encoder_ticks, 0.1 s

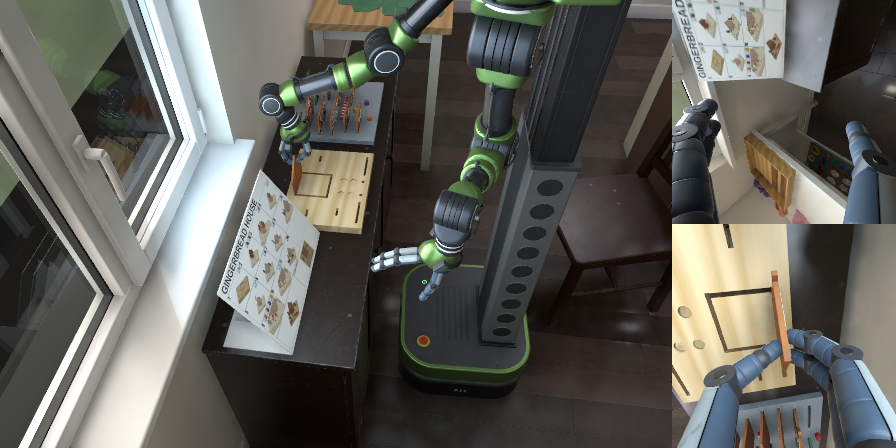R joints -12 36 41 8 -108 15, 602 -99 940, 12 -1 -99, 99 -3 12, 1, tips 0 -9 145, 12 9 146, -12 9 146. L joints 71 -24 137 0 -105 -71, 250 449 1099, 68 10 -73, -74 8 -67, 126, tips 0 75 145, 12 -74 147, -12 -74 147. Torso joints 826. Base. Camera 259 1189 2161, 11 -64 -76, -99 -11 -5
1910,2459,2510,2137,814,2215,1,0,-9,145,12,9,146,-12,9,146,2857,1775,3607,2049,851,1239,126,0,75,145,12,-74,147,-12,-74,147,826,0,0,2048

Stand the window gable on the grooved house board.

1911,2465,2488,2135,830,2211,0,0,-3,142,12,3,144,-12,2,143,2857,1775,3607,2049,851,1239,126,0,75,145,12,-74,147,-12,-74,147,826,0,0,2048
